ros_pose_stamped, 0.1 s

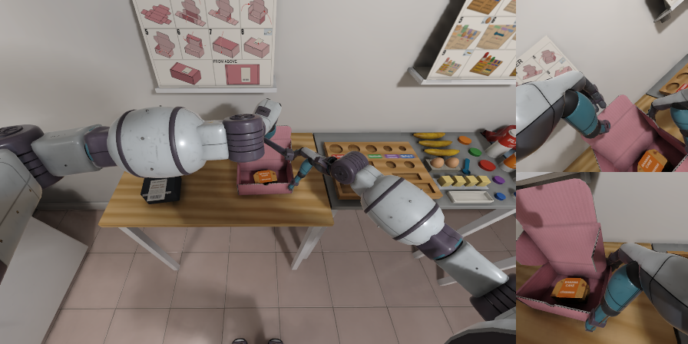R 648 -126 65, -1 62 -79, 100 0 -1, 119, tips 21 -16 151, 30 128 154, 6 127 155. L 642 -32 281, 46 -4 -89, -85 28 -45, 30, tips 22 -33 153, 30 -83 154, 6 -83 154. Base. Head 0 52. Camera 132 0 719, 62 0 -79, 0 -100 0
right_pose: {position: {x: 0.6476, y: -0.1257, z: 0.0648}, orientation: {x: -0.669, y: -0.668, z: -0.227, w: 0.234}}
right_gripper: {position: 0.1190}
right_thumb: {thumb_x: 0.0213, thumb_y: -0.0165, thumb_z: 0.1507}
right_index: {index_x: 0.0298, index_y: 0.1278, index_z: 0.1539}
right_middle: {middle_x: 0.0065, middle_y: 0.1266, middle_z: 0.1554}
left_pose: {position: {x: 0.6418, y: -0.0317, z: 0.2810}, orientation: {x: -0.581, y: 0.779, z: -0.155, w: 0.177}}
left_gripper: {position: 0.0299}
left_thumb: {thumb_x: 0.0217, thumb_y: -0.0328, thumb_z: 0.1529}
left_index: {index_x: 0.0299, index_y: -0.0828, index_z: 0.1542}
left_middle: {middle_x: 0.0059, middle_y: -0.0832, middle_z: 0.1542}
base: {forward: 0.0000, left: 0.0000, turn_left: 0.000}
head: {pan: 0.000, tilt: 0.907}

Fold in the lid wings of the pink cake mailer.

right_pose: {position: {x: 0.6473, y: -0.1257, z: 0.0613}, orientation: {x: -0.668, y: -0.670, z: -0.229, w: 0.231}}
right_gripper: {position: 0.1084}
right_thumb: {thumb_x: 0.0171, thumb_y: 0.0082, thumb_z: 0.1557}
right_index: {index_x: 0.0308, index_y: 0.1157, index_z: 0.1569}
right_middle: {middle_x: 0.0055, middle_y: 0.1144, middle_z: 0.1561}
left_pose: {position: {x: 0.6583, y: -0.0290, z: 0.2853}, orientation: {x: -0.648, y: 0.732, z: -0.142, w: 0.159}}
left_thumb: {thumb_x: 0.0218, thumb_y: -0.0324, thumb_z: 0.1530}
left_index: {index_x: 0.0299, index_y: -0.0830, index_z: 0.1542}
left_middle: {middle_x: 0.0058, middle_y: -0.0831, middle_z: 0.1538}
base: {forward: -0.0001, left: 0.0001, turn_left: 0.000}
head: {pan: -0.002, tilt: 0.908}
